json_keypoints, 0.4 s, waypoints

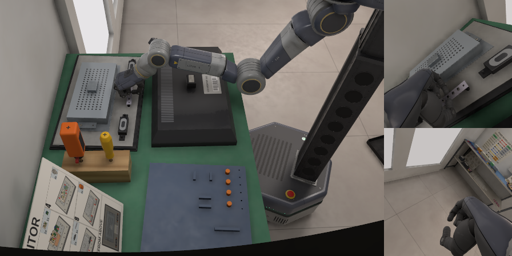R 532 -635 78, 0 0 -100, 73 -69 0, 4, tips 18 33 106, 18 61 108, 7 43 74, -10 40 66, -22 39 60. L 627 384 30, 0 0 -100, -94 -35 0, 4, tips 18 -32 107, 18 -59 109, 6 -44 64, -10 -42 58, -22 -41 52. Base. Camera 146 1099 935, 19 -58 -79, -93 -37 4
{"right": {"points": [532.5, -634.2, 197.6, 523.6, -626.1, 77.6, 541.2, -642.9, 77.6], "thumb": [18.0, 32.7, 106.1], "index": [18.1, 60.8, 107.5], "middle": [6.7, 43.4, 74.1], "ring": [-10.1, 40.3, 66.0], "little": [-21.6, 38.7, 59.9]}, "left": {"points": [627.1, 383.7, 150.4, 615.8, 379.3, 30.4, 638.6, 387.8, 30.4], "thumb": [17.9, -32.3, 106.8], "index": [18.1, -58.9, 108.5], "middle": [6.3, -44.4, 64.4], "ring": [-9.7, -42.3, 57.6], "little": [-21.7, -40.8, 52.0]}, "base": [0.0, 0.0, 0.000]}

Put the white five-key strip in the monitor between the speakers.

{"right": {"points": [532.5, -634.2, 197.6, 523.6, -626.1, 77.6, 541.3, -642.8, 77.6]}, "left": {"points": [626.9, 383.3, 148.4, 617.8, 380.5, 28.4, 636.7, 386.9, 28.5], "thumb": [16.9, -35.3, 104.8], "index": [19.2, -52.9, 105.3], "middle": [6.3, -44.4, 64.3], "ring": [-9.8, -42.5, 57.5], "little": [-21.4, -40.9, 52.0]}}
